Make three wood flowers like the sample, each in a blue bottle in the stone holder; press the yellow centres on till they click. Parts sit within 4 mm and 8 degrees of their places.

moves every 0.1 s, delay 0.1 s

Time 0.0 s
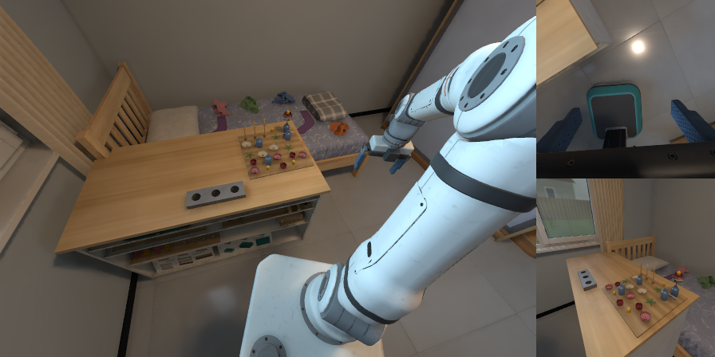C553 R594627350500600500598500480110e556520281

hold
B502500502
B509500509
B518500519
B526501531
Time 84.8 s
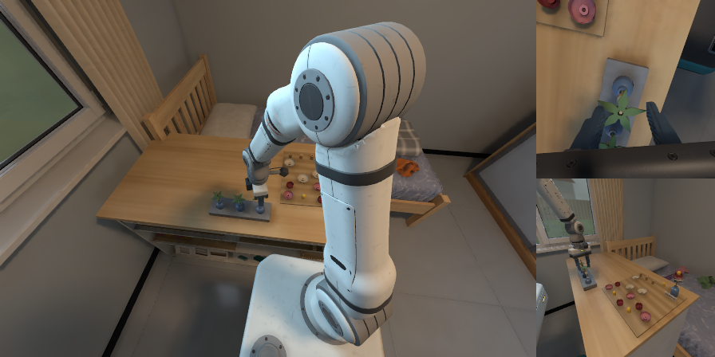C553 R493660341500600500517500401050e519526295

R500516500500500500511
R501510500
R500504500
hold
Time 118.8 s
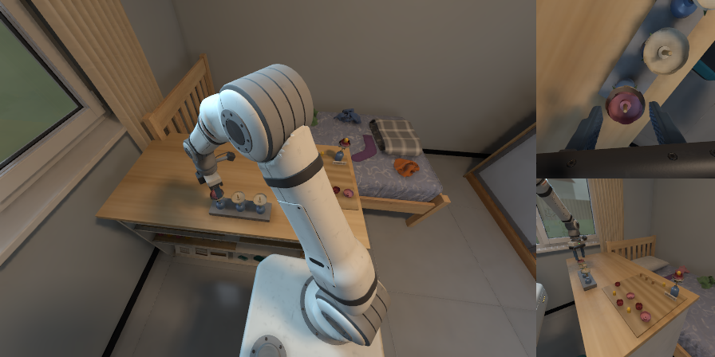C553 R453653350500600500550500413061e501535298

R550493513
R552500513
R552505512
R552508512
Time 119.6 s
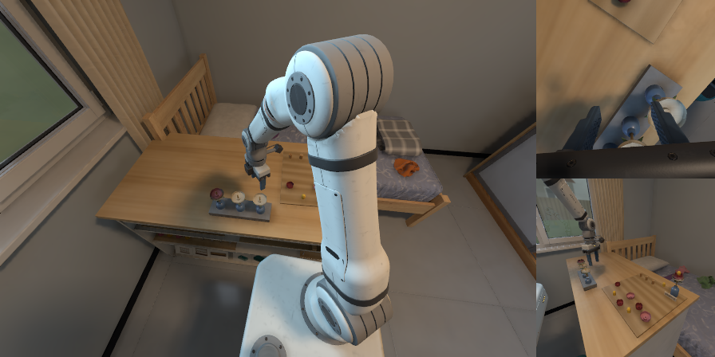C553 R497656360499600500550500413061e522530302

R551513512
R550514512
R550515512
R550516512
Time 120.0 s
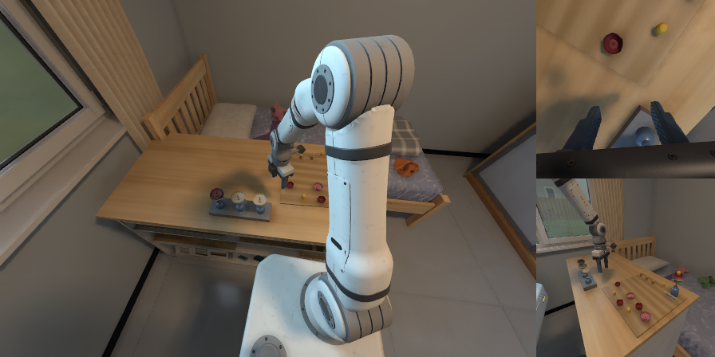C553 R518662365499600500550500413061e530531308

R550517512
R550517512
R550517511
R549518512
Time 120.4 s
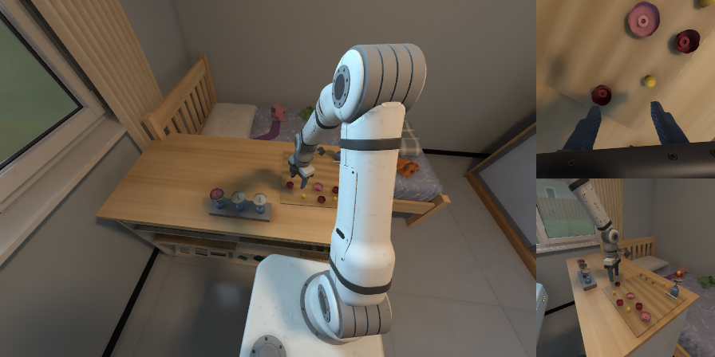C553 R540670369499600500550500413061e541536315

R548520512
R546521511
R538519509
R527517506
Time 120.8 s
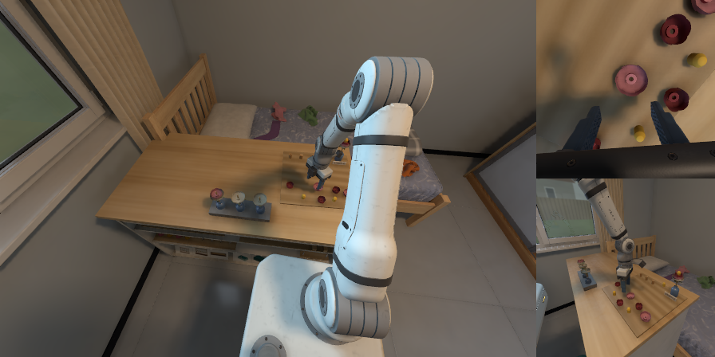C553 R557677373499600500550500413061e549541321

R514510503
R505503501
hold
hold
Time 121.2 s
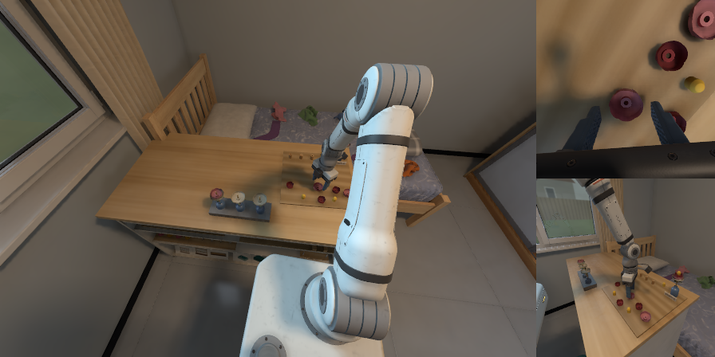C553 R562681374500600500550500413061e554545325

hold
hold
R500509499
R500517499500500500460
R500516500500500500460
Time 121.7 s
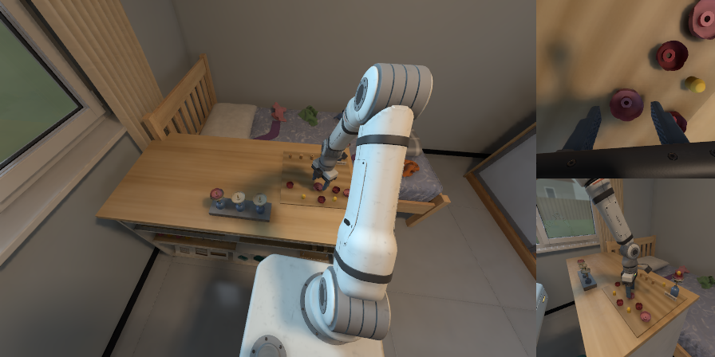C553 R562683374500600500550500413061e554547327

R500507500500500500460
R499502499500500500460
R500501499500500500490
R500500500500500500490
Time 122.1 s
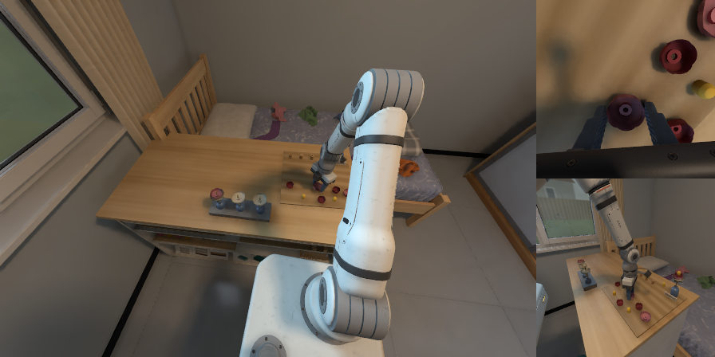C553 R562686374500600500550500413046e554548328

R500500500500500500490
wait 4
R498488499
R494475498
R482467494
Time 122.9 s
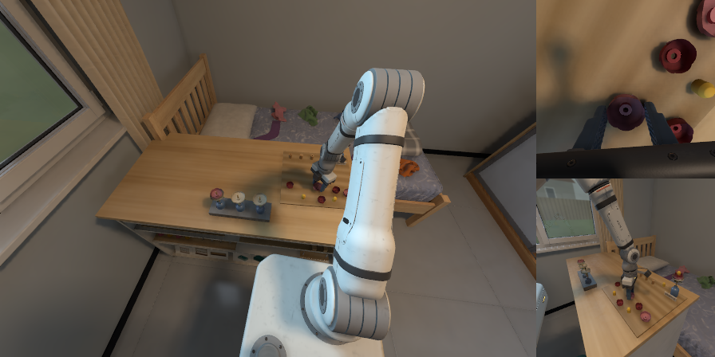C553 R562683374500600500550500413046e553544324

R470466490
R461468488
R457472487
R455476486
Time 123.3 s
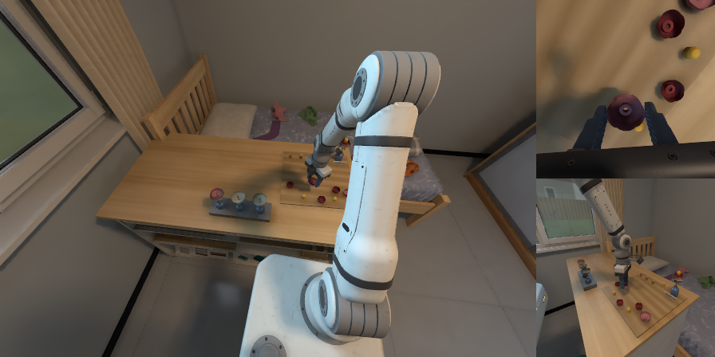C553 R548669370500600501550500413046e544535314

R454479486
R453481486
R452483485
R451484485
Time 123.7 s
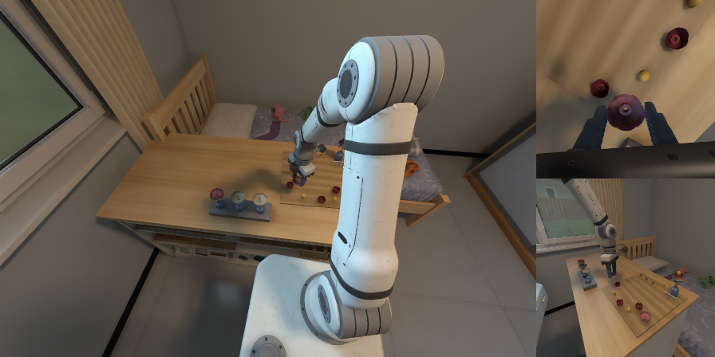C553 R529661364501600500550500413046e534529305

R451485485
R451486485
R451488485
R451489484
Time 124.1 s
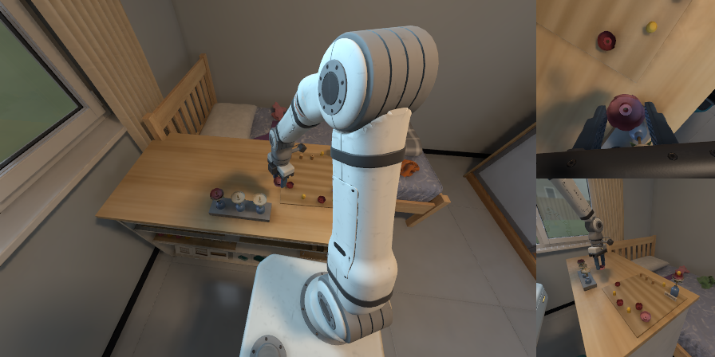C553 R508654358501600500550500413046e526527299

R451490484
R450491485
R451493486
R460499487
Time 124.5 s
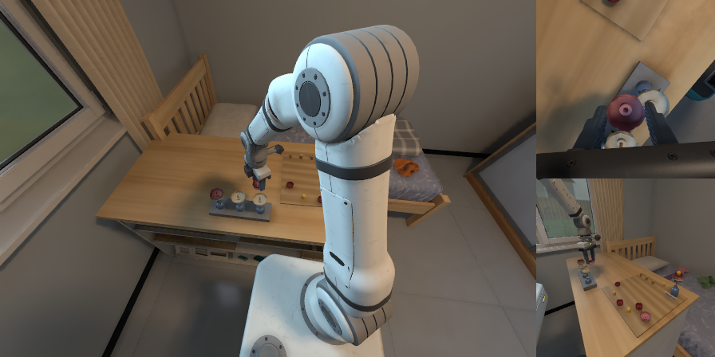C553 R486650352501600500550500413046e518527294

R470503491
R484503496
hold
R500500499
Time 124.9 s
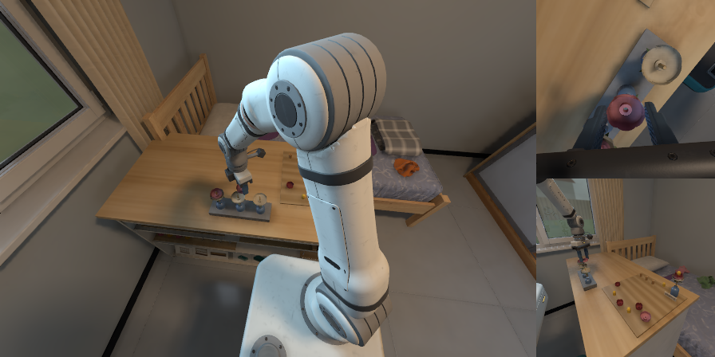C553 R476651349500600500550500413046e514528294

hold
hold
R497501498
R493502495
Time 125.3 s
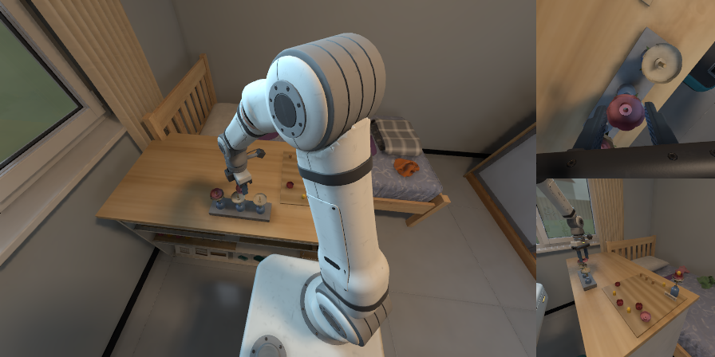C553 R476651349500600500550500413046e514528294

R490503493
R490504493
R493505495
R496505497
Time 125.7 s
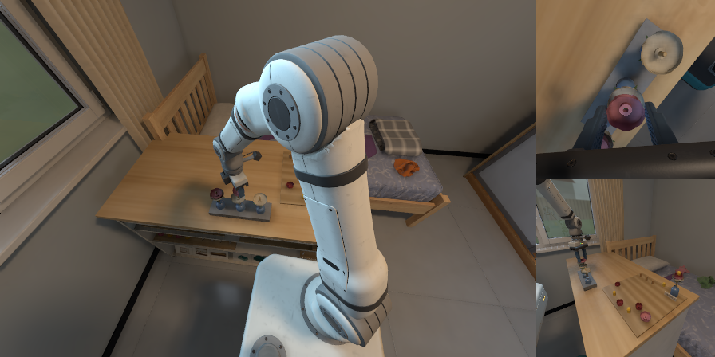C553 R472652346500600500550500413046e511529294

R498505499
R499505500
R500505500
R500505500
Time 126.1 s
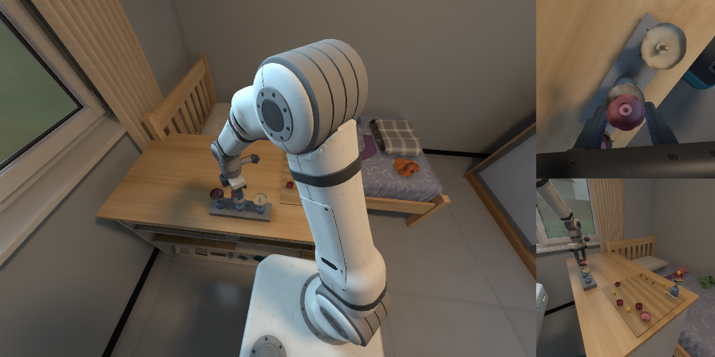C553 R471655346500600500550500413046e510530295

hold
hold
hold
R500507500
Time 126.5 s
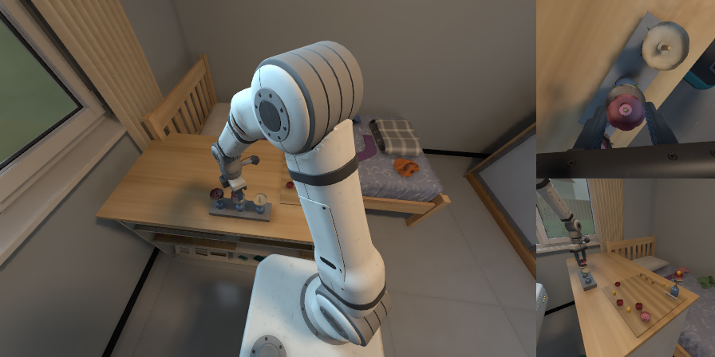C553 R471656346500600500550500413046e510530296

R500514500500500500511
R500512500
R500504500
hold
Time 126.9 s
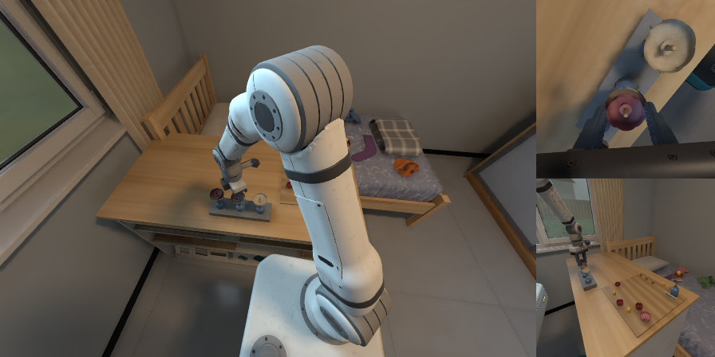C553 R471660346500600500550500413046e508531298

hold
hold
hold
hold
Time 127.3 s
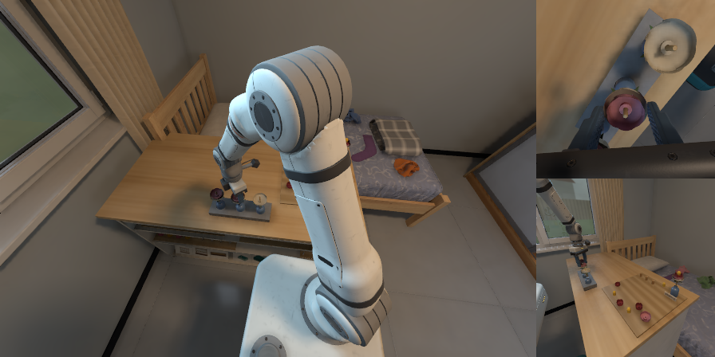C553 R471660346500600500550500413057e508531298

hold
R502488500
R507477501500500500504
R523475504
